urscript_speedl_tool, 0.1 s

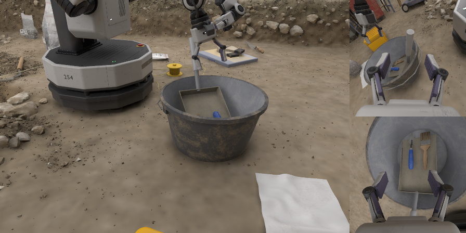R 130 282 887, 31 94 -13, -93 28 -22, 80. L 173 234 1244, -63 23 -74, -61 44 66, 70. Camera 623, 0 49 87, 100 0 0

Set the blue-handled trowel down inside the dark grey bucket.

halt
